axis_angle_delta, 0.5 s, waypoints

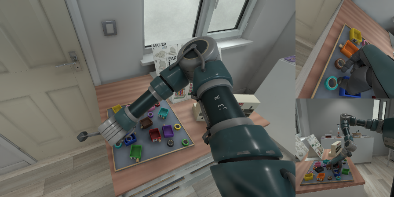R 494 -25 888, 0 0 -100, 99 -14 0, 4, tips 15 33 124, 16 61 125, 7 43 74, -10 40 66, -21 39 60. Base. Head -23 42. Camera 131 -35 1431, 68 -28 -67, -39 -92 0

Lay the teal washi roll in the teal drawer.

position: 0.0 0.0 -4.1; rotation: -0.37 -0.55 -0.75 0.2; gripper: 0.0; thumb: 0.0 0.4 0.0; index: 0.0 -0.4 0.0; middle: 0.0 0.0 0.0; little: 0.0 0.0 0.0
